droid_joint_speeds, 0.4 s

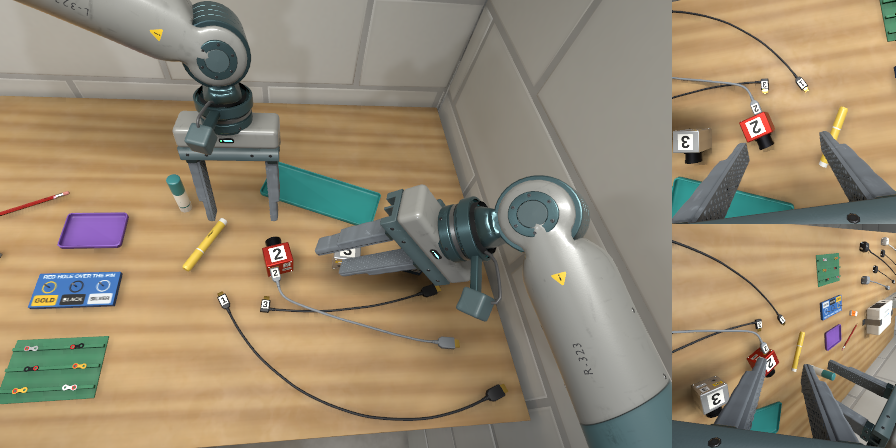R joints 84 10 -73 74 -62 80 -144, 590 143 200, -38 59 -71, -30 65 70, 43. L joints -45 139 29 104 -48 60 -103, 557 317 152, -12 -16 -98, -73 68 -2, 87. Torso joints 686. Camera 397 19 660, 43 30 -85, 70 -71 10

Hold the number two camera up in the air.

[-0.29, -0.21, 0.13, -0.36, 0.18, 0.06, -0.59, 0.66, -0.30, 0.09, 0.11, -0.14, 0.02, -0.18, 0.45, 0.32, 0.001]
